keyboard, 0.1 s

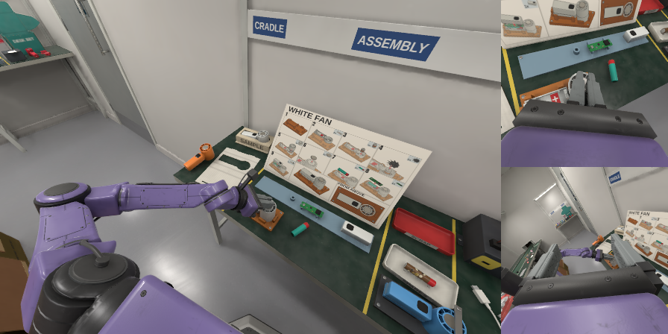R 276 114 54, -58 7 81, 77 36 53, 94. L 61 539 357, 73 61 30, 38 0 -92, 8. Base. Camera 1543, 0 72 70, 100 0 0

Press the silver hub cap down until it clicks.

L> d9 r2 s7 q1 j1
